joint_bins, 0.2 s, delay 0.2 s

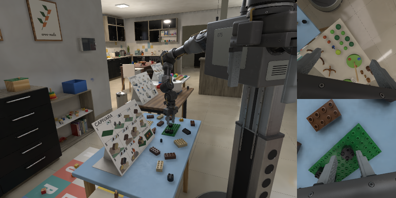R joints 47 70 -117 110 -25 -32 3, 214 -451 48, 0 0 -100, -93 -36 0, 42. L joints -19 136 21 121 -60 33 147, 410 418 537, 0 0 -100, 0 100 0, 110. Torso joints 889. Base. Camera 690 667 619, -25 -92 -30, -96 27 -3

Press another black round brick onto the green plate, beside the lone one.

135 106 131 135 105 116 151 126 128 128 128 129 128 128 128 255 128 128 128 128
